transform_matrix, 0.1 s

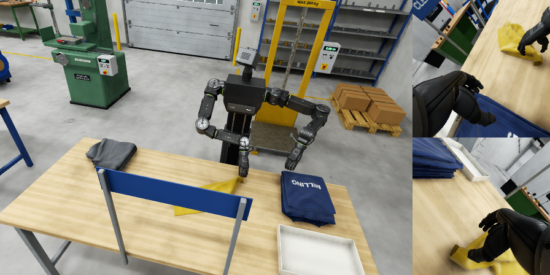R 464 95 101, 1 0 -100, 98 22 1, 50, tips 12 8 104, 17 71 105, 4 70 105, -11 71 102, -23 73 92. L 491 340 262, -12 7 -99, -86 50 14, 56, tips 13 -5 105, 18 -74 105, 3 -73 106, -10 -74 102, -23 -75 92. Base. Camera 1601 8 1155, -80 -13 -58, -21 98 7
right matrix: -0.215 0.977 0.010 0.464 0.977 0.215 0.001 0.095 -0.001 0.010 -1.000 0.101; gripper: 0.050; thumb: 0.012 0.008 0.104; index: 0.017 0.071 0.105; middle: 0.004 0.070 0.105; ring: -0.011 0.071 0.102; little: -0.023 0.073 0.092
left matrix: -0.500 -0.858 -0.119 0.491 -0.866 0.495 0.071 0.340 -0.002 0.139 -0.990 0.262; gripper: 0.056; thumb: 0.013 -0.005 0.105; index: 0.018 -0.074 0.105; middle: 0.003 -0.073 0.106; ring: -0.010 -0.074 0.102; little: -0.023 -0.075 0.092
base: 0.000 0.000 0.000

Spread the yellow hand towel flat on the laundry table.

right matrix: -0.207 0.978 0.000 0.467 0.978 0.207 -0.002 0.095 -0.002 0.000 -1.000 0.111; ring: -0.011 0.072 0.102
left index: 0.018 -0.073 0.105
